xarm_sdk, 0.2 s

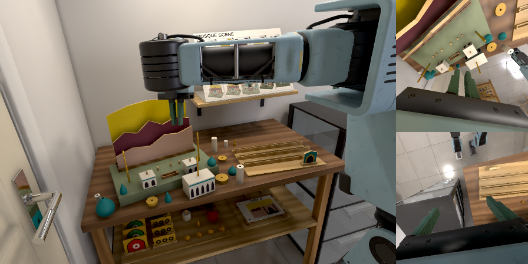R 341 -132 279, 0 0 -100, 0 100 0, 110. L 392 507 222, -23 9 -97, -60 -80 7, 13. Base. Camera -337 633 513, 88 -23 -41, -28 -96 -5
right.set_servo_cartesian([340.8, -131.8, 278.8, -180.0, 0.0, 180.0])
right.set_gripper_position(850)
left.set_servo_cartesian([392.3, 507.4, 221.6, 175.6, 13.8, -37.8])
left.set_gripper_position(99)
base.move(0.0, 0.0, 0.0)

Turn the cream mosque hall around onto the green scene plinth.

right.set_servo_cartesian([340.8, -132.0, 279.0, -180.0, 0.0, 180.0])
left.set_servo_cartesian([375.2, 500.6, 201.7, 175.1, 16.9, -29.9])
left.set_gripper_position(381)
base.move(0.0, 0.1, 0.0)
